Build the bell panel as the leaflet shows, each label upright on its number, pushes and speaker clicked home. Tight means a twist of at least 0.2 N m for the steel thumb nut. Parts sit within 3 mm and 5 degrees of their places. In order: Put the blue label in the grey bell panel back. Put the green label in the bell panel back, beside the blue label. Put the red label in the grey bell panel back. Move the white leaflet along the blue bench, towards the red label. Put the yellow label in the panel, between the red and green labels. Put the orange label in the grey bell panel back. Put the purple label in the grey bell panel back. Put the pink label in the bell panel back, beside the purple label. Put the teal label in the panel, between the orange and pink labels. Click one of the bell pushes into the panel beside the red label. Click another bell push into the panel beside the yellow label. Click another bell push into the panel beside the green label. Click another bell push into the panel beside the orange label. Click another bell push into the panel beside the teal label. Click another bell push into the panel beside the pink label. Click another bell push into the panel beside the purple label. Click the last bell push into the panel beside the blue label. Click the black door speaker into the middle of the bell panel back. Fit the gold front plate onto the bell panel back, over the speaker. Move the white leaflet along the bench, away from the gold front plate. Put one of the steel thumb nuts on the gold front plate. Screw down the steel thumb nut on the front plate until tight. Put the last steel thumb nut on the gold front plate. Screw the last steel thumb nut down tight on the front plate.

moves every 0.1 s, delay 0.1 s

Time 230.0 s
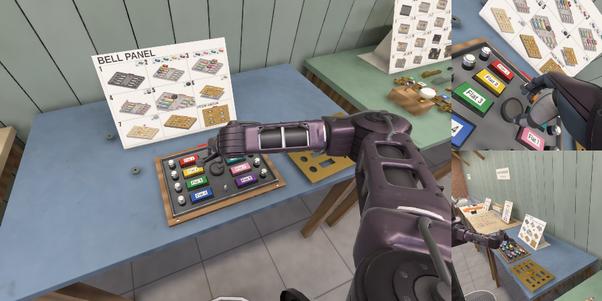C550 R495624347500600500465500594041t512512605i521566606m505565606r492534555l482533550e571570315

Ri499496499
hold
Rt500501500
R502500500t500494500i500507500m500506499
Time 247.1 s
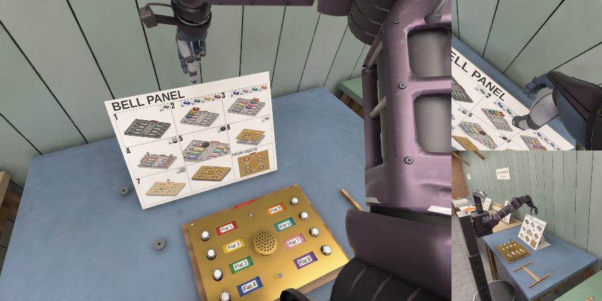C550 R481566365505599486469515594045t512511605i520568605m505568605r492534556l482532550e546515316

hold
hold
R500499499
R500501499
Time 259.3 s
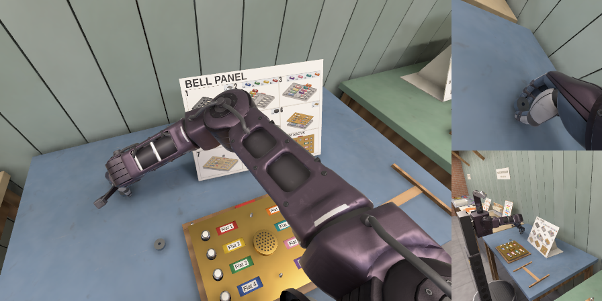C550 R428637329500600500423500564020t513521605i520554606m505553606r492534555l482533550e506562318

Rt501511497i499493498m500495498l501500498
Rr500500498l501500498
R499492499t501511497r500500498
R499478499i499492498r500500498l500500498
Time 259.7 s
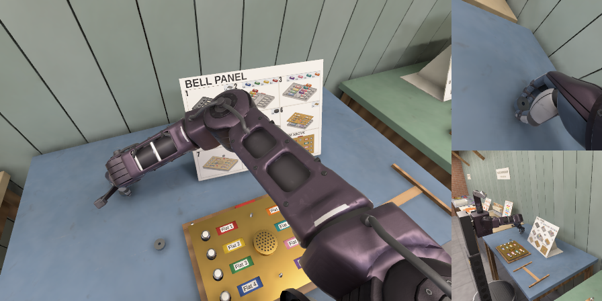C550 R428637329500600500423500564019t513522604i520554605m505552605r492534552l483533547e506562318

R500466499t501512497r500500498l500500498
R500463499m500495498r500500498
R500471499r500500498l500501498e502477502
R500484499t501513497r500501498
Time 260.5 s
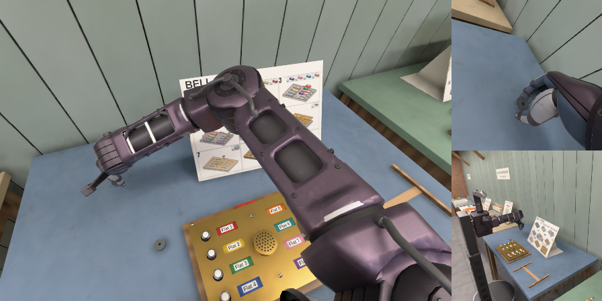C550 R428624329500600500423500564019t513522604i520554606m506552605r492534548l482534543e508552320

Rt502514496i499491497l500501499 B496504497
Rt502515496r499501499 B489511492
Ri498491497 B480520487
B472528482
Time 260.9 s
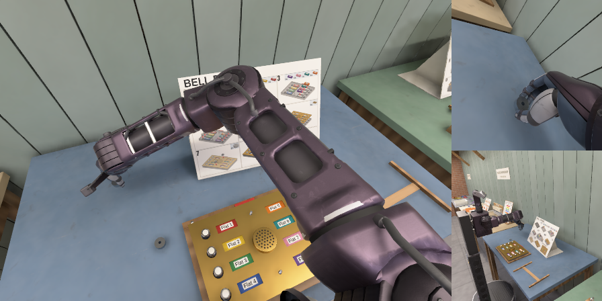C550 R428624328500600500423500564018t513522604i521554606m505551605r491535547l482535543e507552319

B465536477
B461542472
B456547469
B453550467
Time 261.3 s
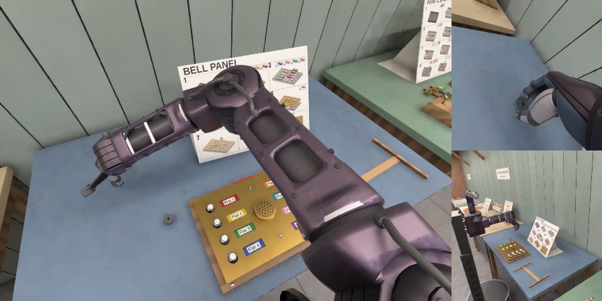C550 R428624329500600500423500564018t513522604i520554606m505551605r491536547l482535542e507552322

B452551466
B452551466
B453549467
B456546470
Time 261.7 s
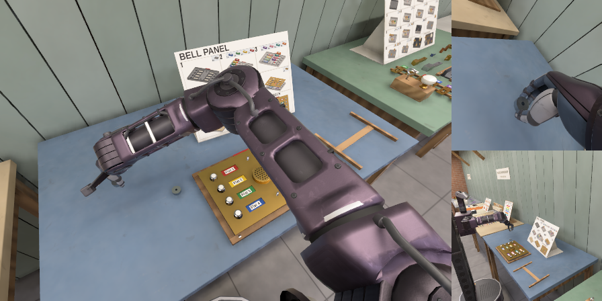C550 R428624329500600500423500564018t513522604i520554606m505551605r491536547l482535542e508552323

B461541473
B466535477
B473528481
B481520487
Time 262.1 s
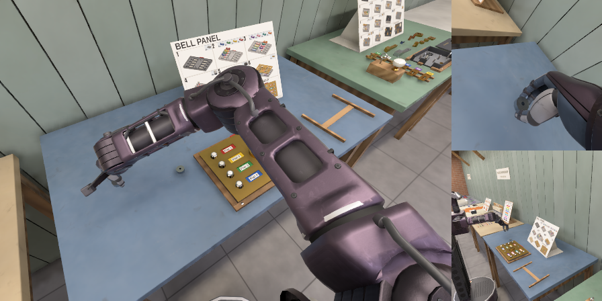C550 R428624329500600500423500564018t513522604i520554606m505551605r491536547l482535542e508552322

B489511492
hold
hold
hold
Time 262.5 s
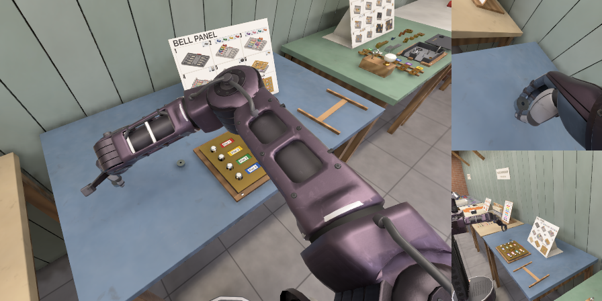C550 R428624329500600500423500564018t513522604i520554606m505551605r491536547l482535542e508552320

hold
R499499498
hold
hold
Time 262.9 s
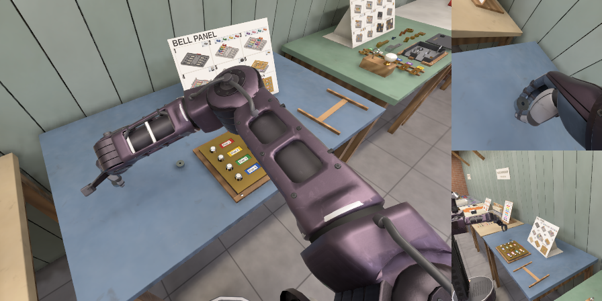C550 R428624329500600500423500564018t513522604i520554606m505551605r491536547l482535542e508552320

hold
R511499506500501500500
R524499514500502500500
R539499524500504500500
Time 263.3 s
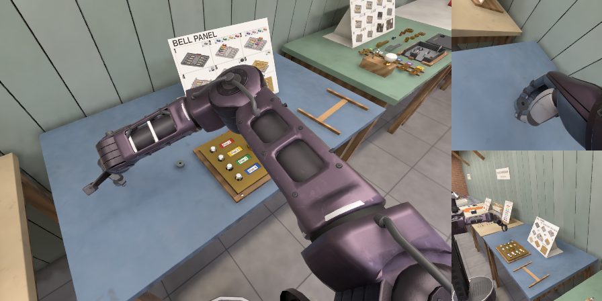C550 R430624331500600500424500564018t513522604i520554606m505551605r491536547l482535542e509552320

R547500529500504500500e542495512
R551500531500505500500t500515496m500496498e545493510
R551499531500505500500e545492507
R552500531500505500500e545496505
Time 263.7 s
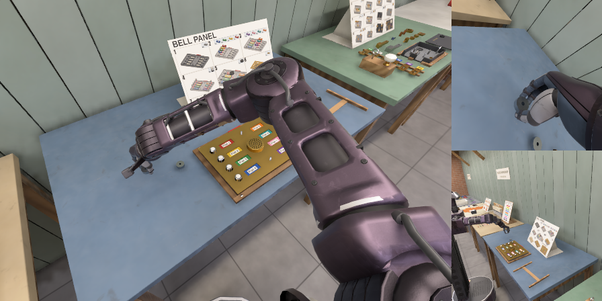C550 R448624342500600500427500569018t512522604i520554606m505552605r491536547l482535542e524551324

R551499531500505500500e543494502
R551499532500505499500
R551500531500505499500
R551498532500505499500
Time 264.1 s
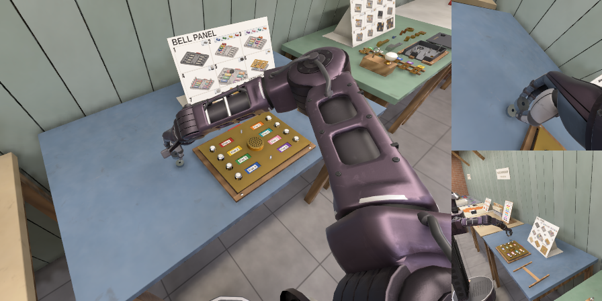C550 R467623354500600500432500573018t512522604i520554606m505552605r491536547l482535542e540548325

R551500531500505500500
R550500532500505500500t503514496e534503494
R551499532500505500500
R551499532500505500500e531507492
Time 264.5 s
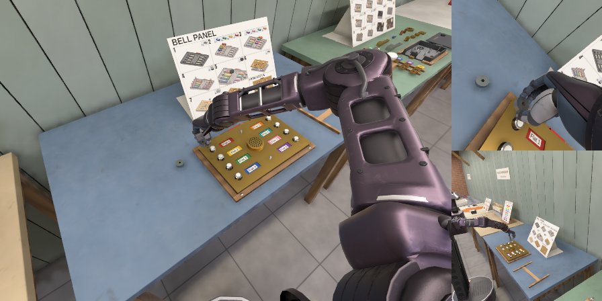C550 R487624366500600500437500578018t512522604i520554606m505552605r491536547l482535542e554548323

R551499532501505500500e529508491
R551500531501505500500
R550500530500505499500
R541502525500504499500
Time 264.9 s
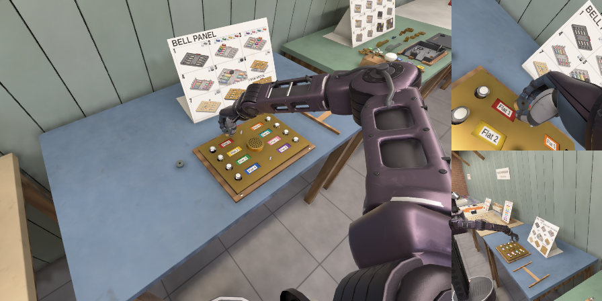C550 R507624379499600500442500582018t513522604i520554606m505552605r491536547l482535542e565551320

R529503518501503500500
R516503509501502500500
hold
R500499500
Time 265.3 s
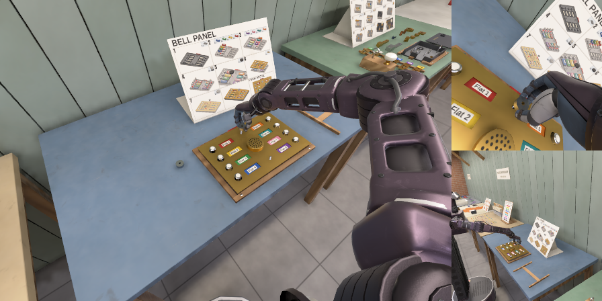C550 R517625385500600500445500584018t513522604i520554606m505552605r491536547l482535542e568553319

hold
Ri498490497
R499500499500500501500
R498502500499500503500
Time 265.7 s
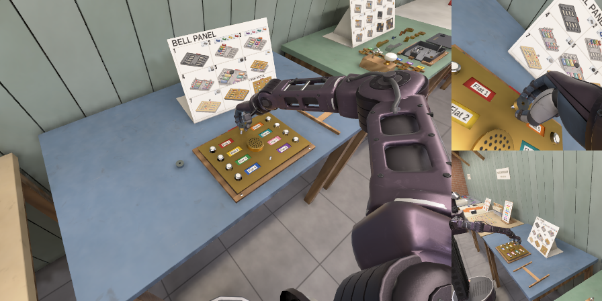C550 R517626385500600500445500584018t513522604i520554606m505552605r491536547l482535542e568553319

R499504501498500504500
R499505500
R499505499
R499505498
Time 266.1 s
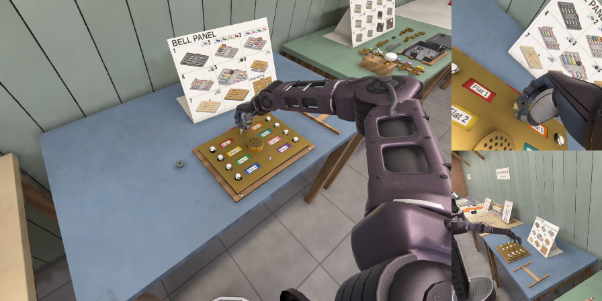C550 R517627386496600498445499584018t513522604i519554606m505552605r491536547l482535542e568555319

R499506498
R500507499
R500507499
hold
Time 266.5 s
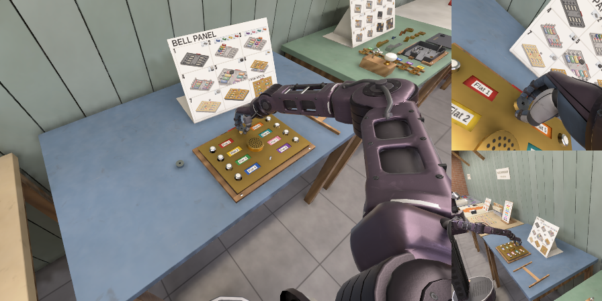C550 R517630386496600498445499584018t513522604i519554606m505552605r491536547l482535542e568557319

Rt501514496i499489496m501496499
hold
hold
R499490498e502492499
R499483497e504489499
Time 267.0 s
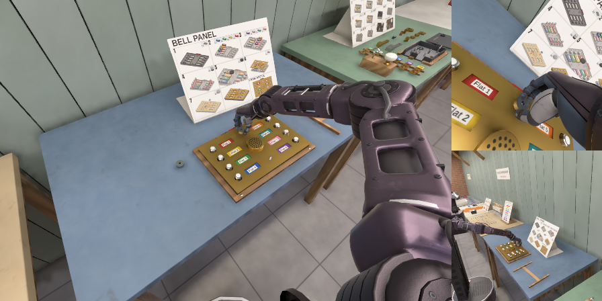C550 R517631386496600498445499584018t513523604i520554605m506552605r491536547l482535542e567558319

R499482498e504491499
Re503496499
Ri500498500m499495498
Rt500502500
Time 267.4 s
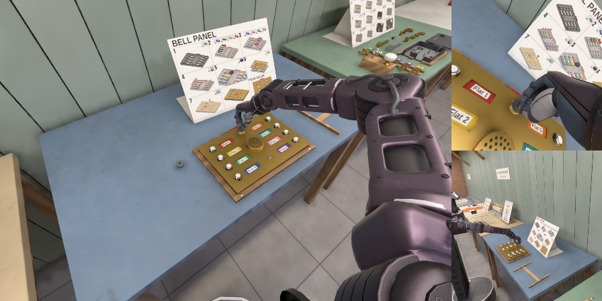C550 R517626386496600498445499584000t514535601i519544602m506548604r491536547l482535542e568555319

Rt499494504i501503503m500498502r501498509l501498508
Rt499495503i501502502m500499502
Rt499498503i501500502m500498502r500499507
R499499498t500503501i500496500m500497500
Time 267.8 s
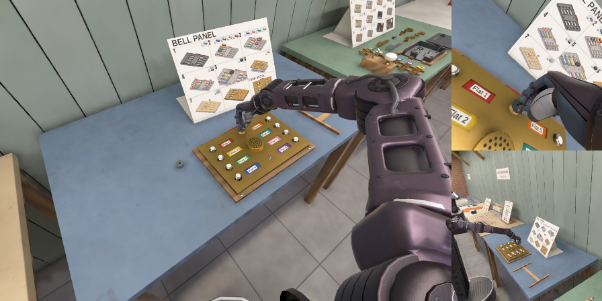C550 R517626386496600498445499584003t513531604i520547605m505545605r492534555l482533549e568555319

Ri500495500m500497500
Rt500505500
Rt500502500i500499500m500501500
Rt500495500i500507501m500507500
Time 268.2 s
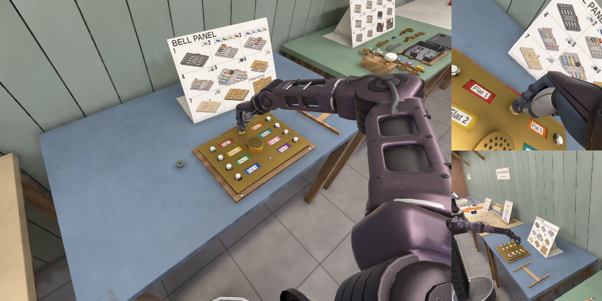C550 R517626386496600498445499584000t513534605i520543605m505542606r491534556l482533550e568555319

Rt500485500i501515501m500516500
Rt500481500i500518500m500520500
Ri500516499
hold
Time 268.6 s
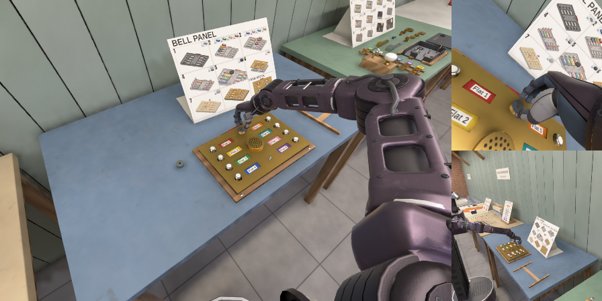C550 R517626386496600498445499584026t513520605i520558606m505559606r491534556l482533550e568555319

Rm500503500
hold
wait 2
R499501499500500499500
R497505499501500497500
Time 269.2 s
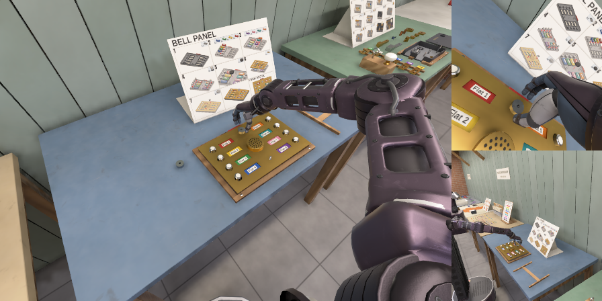C550 R517626386496600498445499584037t513515605i520565605m505564605r491534556l482533550e568555319

R496509498502500496500
R496510498502500497500
R498508498
hold
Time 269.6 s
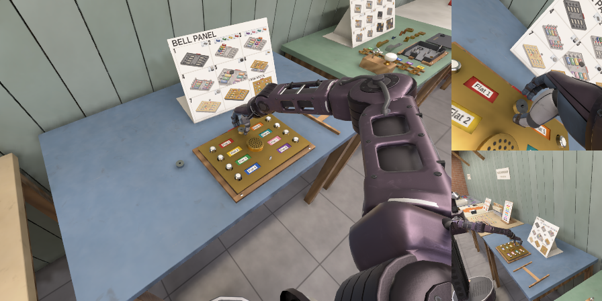C550 R516629386500600500445500584037t513515605i520565605m505564605r491534556l482533550e566555320

R500501499
hold
Rt500507500i500495500m500495500
hold
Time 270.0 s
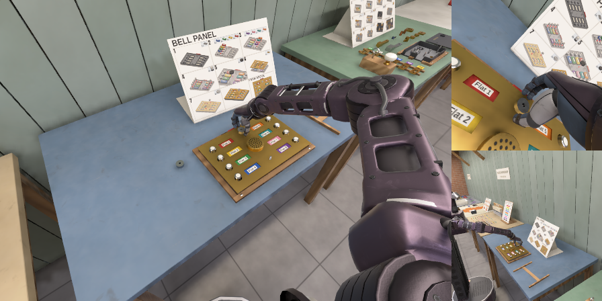C550 R516630386500600500445500584037t513515605i520565605m505564605r491534556l482533550e566556320

Rt500507500i500495500m500495500
Rt500501500i500495500m500495500
Rt500501499i500495500m500495500
Ri500495500m500495500
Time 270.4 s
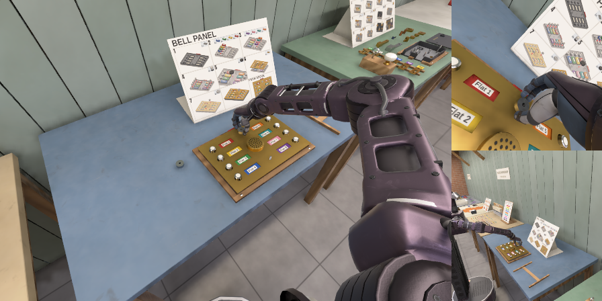C550 R516630386500600500445500584026t513519605i520558605m505558606r491534556l482533550e566556320

Ri500495500m500494500
Rt500501500i500495500m500494500
Ri500495500m500497500
Rt500505499i499499499m500498498
Rt501511498i499497499m500496498r500500498l500500498
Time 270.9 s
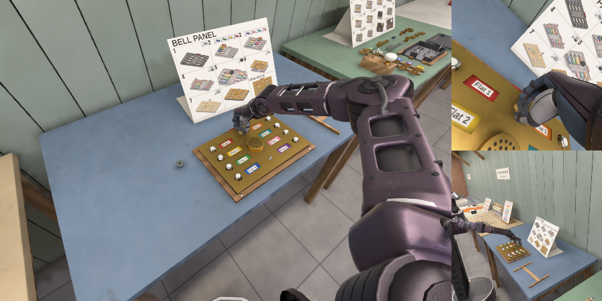C550 R516630386500600500445500584021t512518605i521552606m505552606r491534556l482533550e566556320

Rt502516496i498495498m500494497
Ri499494498r500500497
Rt502515496i499492498m500492497l501500498
R499500499r500500498
Rr500500498l501500498
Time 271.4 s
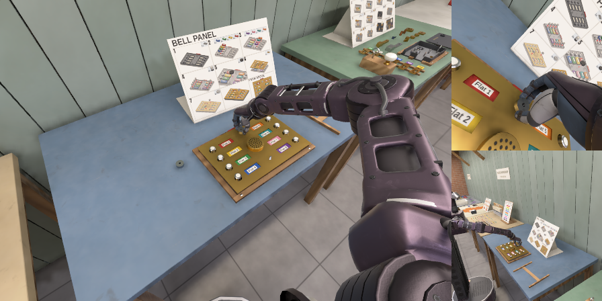C550 R516630386500600500445500584019t512521604i520552605m506552605r492534552l483533547e566556320

Rr500500498l500500498
hold
Rr500500498l500500498
hold
R499500498500509500500e500499500
R499500497500522500500r500501498l500501499e500502500
R499500498500531500500e499507500
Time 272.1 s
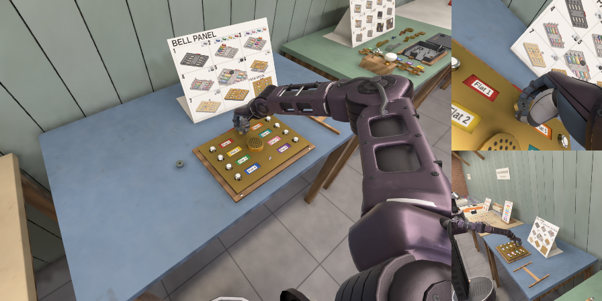C550 R516630386500600500448500585019t512521604i520552606m506552605r492534549l482533545e566556320

R499500499500537500500
R500500499500547500500
R499499499500552499500t503510498i499495498m499494498r500501499l500500499
R499499499501537499500t501503500i500498500m500498500r500501500l500500499
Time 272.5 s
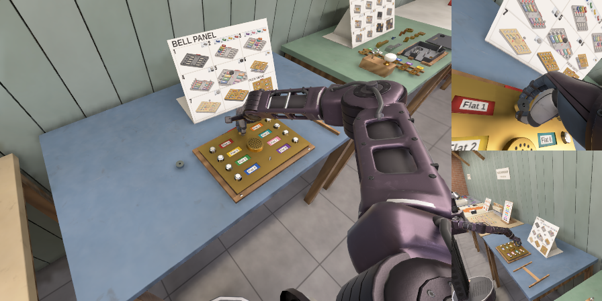C550 R516631386500600499492501600019t511521604i520552606m506552606r492534548l482534544e563559321

R499499499501517499500t500499500i500501500m500501500r500499500l500500501
Rt500497500i500504500m500503500r500499501l500500501
Rt501495500i500507500m500507500
R499500500501500500500t502483500i500520500m500522499r500499502l501499502
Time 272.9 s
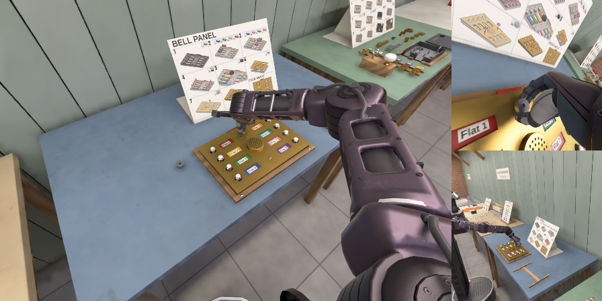C550 R516631386500600500525500597023t511519604i521554606m506554606r492534548l482534544e558560322

R500500501502500500500t502473499i500529499m500528499r500500505l501498503
R500499502503500499500t501475498i499528498m500529499r500500504
R501499503t500485498m500517499r500500503l500500504
R500499503502500499500r500500502
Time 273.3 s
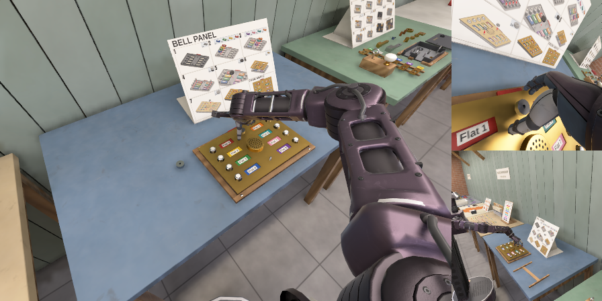C550 R517631387501600502525498597075t513495604i520582605m506582606r492534552l482533547e558561322

R501499503503500500500t500499500
R501499502503500500500r500500502l500500501
R501499502503500499500
R500499502503500499500
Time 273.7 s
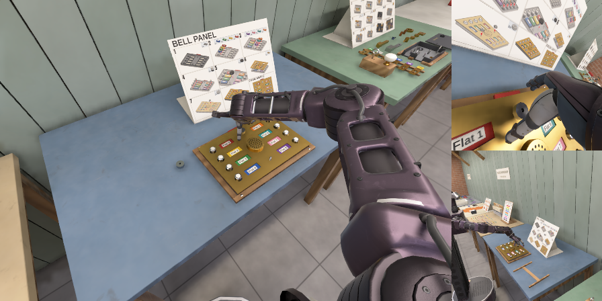C550 R517631388501600505525494597081t512489603i520589604m506589605r492534554l482533549e558561322

R500499503503500499500
R500499503
R500499503503500499500
R500498502
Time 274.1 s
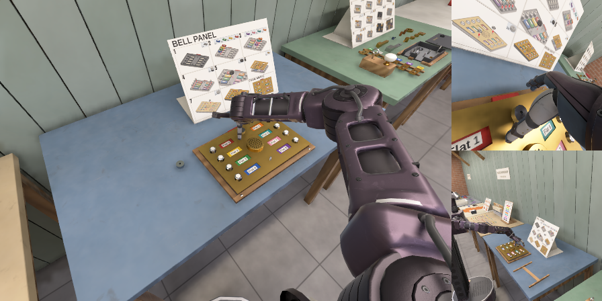C550 R517631390502600508525491596081t512490603i520589604m506589605r492534555l482533550e558562322

R501499502503500499500
R501499502503501500500
R501499502503501499500
R500499501
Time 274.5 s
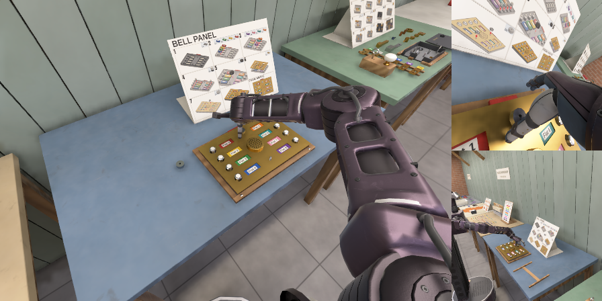C550 R518631391503599512525487596081t512490603i520589604m506589605r492534555l482533550e557562322

hold
hold
R499499500
R494499509
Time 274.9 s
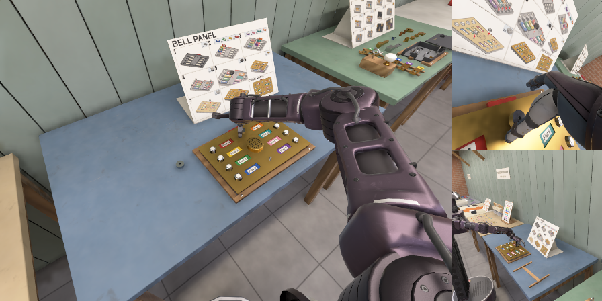C550 R518631392504599513526486596081t512490603i520589604m506589605r492534555l482533550e557562322

R490499518
R493499523
R501500523
R512500517t499505501e494501501
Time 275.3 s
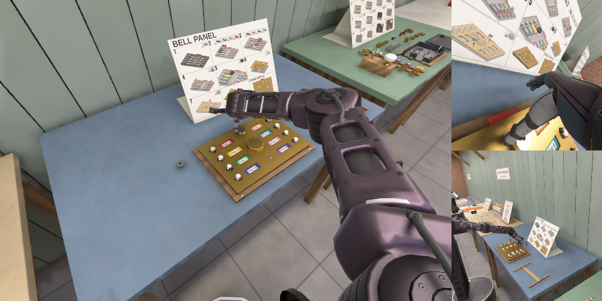C550 R516631399504599513526486596081t514487602i520589604m506589605r492534555l482533550e551564323

R518499508t499503501e505498500
R519498497
R516498488t499499500
R508499481
